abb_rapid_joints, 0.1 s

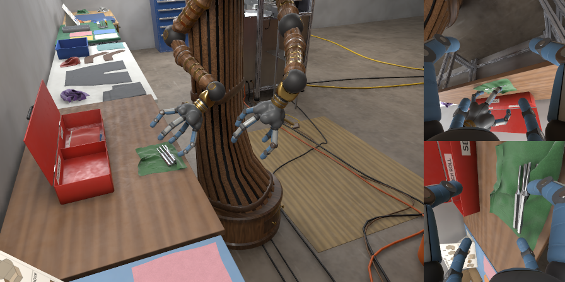R joints 9 -52 24 121 -34 -86 -27, -60 -596 947, -50 -64 -59, 81 -11 -57, 149, tips 0 -84 179, 85 0 179, 0 84 179, -85 0 179. L joints -53 51 -38 35 60 -81 -139, 272 -496 972, -49 -15 -86, 79 -50 -36, 160, tips 0 89 179, 90 0 179, 0 -90 179, -90 0 179. Torso joints 601. Base. Camera 654 -1505 1599, -42 75 -51, 88 47 -3
T_ROB_R: MoveAbsJ [8.8,-51.6,24.3,121.3,-33.9,-86.1,-26.8], vmax, fine, tool0;
T_ROB_R: g_MoveTo 148.7;
T_ROB_R: Set_thumb [0.0,-84.2,179.1];
T_ROB_R: Set_index [85.5,0.3,178.9];
T_ROB_R: Set_middle [0.0,84.1,178.7];
T_ROB_R: Set_ring [-85.2,-0.2,178.8];
T_ROB_L: MoveAbsJ [-53.3,51.0,-37.9,34.5,60.3,-80.7,-139.2], vmax, fine, tool0;
T_ROB_L: g_MoveTo 159.6;
T_ROB_L: Set_thumb [0.0,89.4,178.6];
T_ROB_L: Set_index [89.6,0.1,178.9];
T_ROB_L: Set_middle [0.0,-89.9,178.7];
T_ROB_L: Set_ring [-90.1,0.0,179.0];
Set_torso [600.7];
Set_base [0.0,0.0,0.0];

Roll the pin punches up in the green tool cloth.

T_ROB_R: MoveAbsJ [8.8,-52.1,25.5,122.1,-30.4,-84.8,-28.1], vmax, fine, tool0;
T_ROB_R: g_MoveTo 140.7;
T_ROB_R: Set_thumb [0.0,-79.3,179.1];
T_ROB_R: Set_index [80.5,0.3,178.9];
T_ROB_R: Set_middle [0.0,79.1,178.7];
T_ROB_R: Set_ring [-80.2,-0.2,178.8];
T_ROB_L: g_MoveTo 159.5;
T_ROB_L: Set_thumb [0.0,89.6,178.5];
T_ROB_L: Set_index [90.2,0.1,178.4];
T_ROB_L: Set_middle [0.0,-89.4,178.5];
T_ROB_L: Set_ring [-90.2,0.0,178.5];
Set_base [-0.1,-0.1,0.0];
